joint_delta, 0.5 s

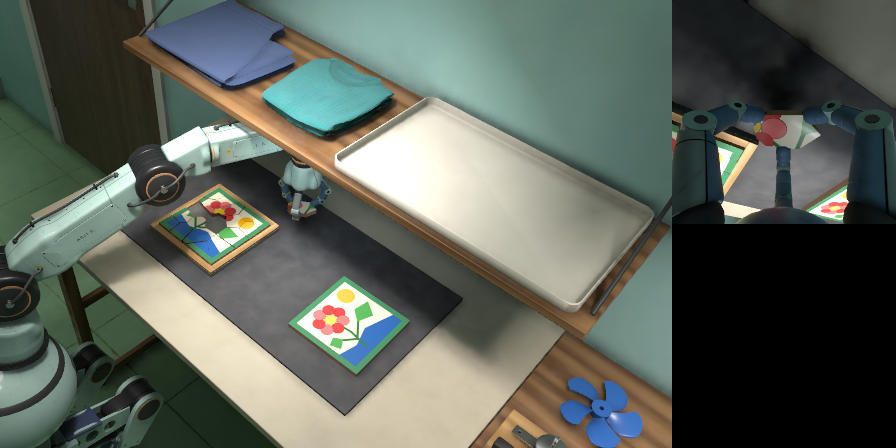R joints 22 44 33 5 90 69, 630 -227 46, -1 0 -100, 0 -100 0, 48, tips 0 -32 137, 28 15 134, -28 16 134. Torso joints 13. Base. Camera -301 -1050 1178, 58 44 -69, 66 -75 7

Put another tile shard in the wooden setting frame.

R499506490500505501485t500508497i488495496m511494496 B420515500
